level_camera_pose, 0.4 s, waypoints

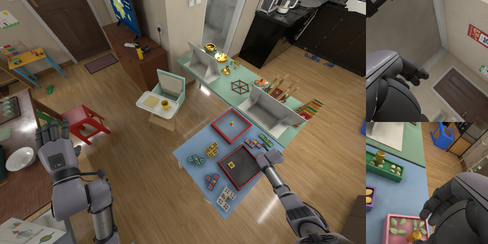R 616 895 198, 0 100 0, 97 0 23, 29, tips 15 25 125, 22 69 125, 5 69 125, -11 40 66, -27 37 59. L -409 414 169, -51 46 73, 5 86 -51, 96, tips 15 12 123, 26 -105 124, 5 -106 125, -16 -106 122, -40 -102 103. Base. Camera 963, 0 88 48, 100 0 0
R654724300500600500597500523029t500500500i500500500m500500500r500500500l500500500 L398603292449546573505586449096t500500500i500500500m500500500r500500500l500500500 B500500500

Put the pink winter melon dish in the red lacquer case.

R654729299500600500597500523017t500507500i499494501m500494500 L398604292449546572506586449096
